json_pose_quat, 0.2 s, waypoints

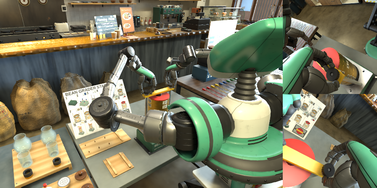R 502 -2 364, -1 1 -100, 100 10 -1, 30, tips 12 22 124, 24 68 125, 6 67 124, -10 42 56, -22 41 51. L 471 158 364, 1 1 -100, 25 97 1, 29, tips 17 -24 125, 24 -68 125, 6 -67 125, -10 -41 57, -22 -40 52. Base. Camera -316 529 790, 82 -35 -45, -39 -92 1
{"right": {"position": [0.502, -0.002, 0.364], "rotation": [0.006, -0.672, -0.741, 0.002], "gripper": 0.030, "thumb": [0.012, 0.022, 0.124], "index": [0.024, 0.068, 0.125], "middle": [0.006, 0.067, 0.124], "ring": [-0.010, 0.042, 0.056], "little": [-0.022, 0.041, 0.051]}, "left": {"position": [0.471, 0.158, 0.364], "rotation": [0.005, 0.124, 0.992, 0.006], "gripper": 0.029, "thumb": [0.017, -0.024, 0.125], "index": [0.024, -0.068, 0.125], "middle": [0.006, -0.067, 0.125], "ring": [-0.010, -0.041, 0.057], "little": [-0.022, -0.040, 0.052]}, "base": [0.000, 0.000, 0.000]}

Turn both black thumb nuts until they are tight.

{"right": {"position": [0.502, -0.002, 0.365], "rotation": [0.002, -0.467, -0.884, 0.001], "gripper": 0.033, "thumb": [0.013, 0.022, 0.124], "index": [0.024, 0.071, 0.125], "middle": [0.006, 0.069, 0.124], "ring": [-0.010, 0.043, 0.056], "little": [-0.021, 0.040, 0.052]}, "left": {"position": [0.470, 0.157, 0.365], "rotation": [0.008, -0.128, 0.992, 0.004], "gripper": 0.033, "thumb": [0.016, -0.022, 0.125], "index": [0.024, -0.069, 0.125], "middle": [0.006, -0.070, 0.125], "ring": [-0.010, -0.041, 0.056]}}
